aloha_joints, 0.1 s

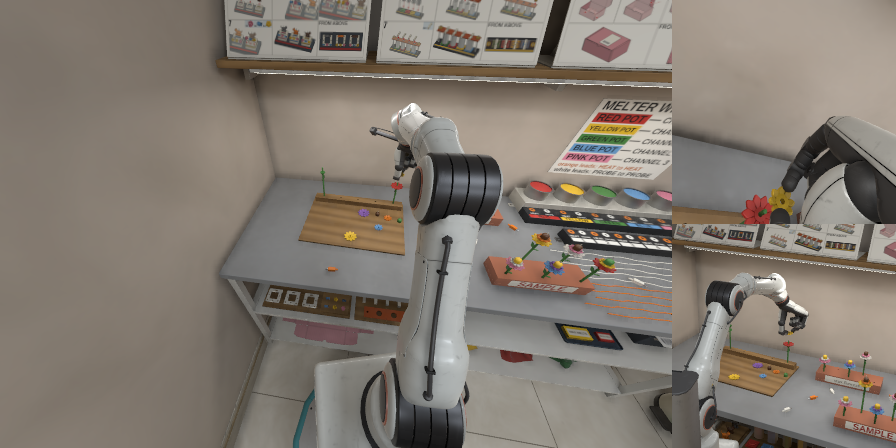R joints 13 29 75 -37 52 25, 775 -208 179, 0 0 -100, 76 -65 0, 12, tips 24 42 155, 25 87 157, 9 63 89, -15 61 79, -31 59 72. Torso joints 419. Base. Camera 23 146 689, 70 -8 -71, -12 -99 0
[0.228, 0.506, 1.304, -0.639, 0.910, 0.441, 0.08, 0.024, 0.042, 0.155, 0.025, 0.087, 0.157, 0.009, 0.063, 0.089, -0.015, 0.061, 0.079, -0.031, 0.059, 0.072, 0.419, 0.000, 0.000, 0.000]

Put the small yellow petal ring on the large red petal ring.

[0.225, 0.511, 1.336, -0.645, 0.872, 0.477, 0.00, 0.024, 0.048, 0.153, 0.026, 0.082, 0.154, 0.009, 0.063, 0.089, -0.015, 0.061, 0.079, -0.030, 0.059, 0.072, 0.419, 0.000, 0.000, 0.000]
